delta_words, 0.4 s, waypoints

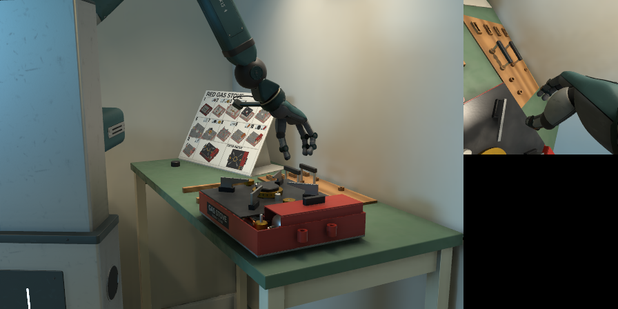R 161 229 1188, 16 97 -16, 81 -4 58, 50, tips 15 14 125, 21 79 125, 4 80 125. Base. Camera 383, 0 19 98, 100 1 0

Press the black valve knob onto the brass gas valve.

R left 15 down 1 away 103 tipaway 4 ccw 5 tipleft 2 open 2t500499500i500501500m500501500 B500500500
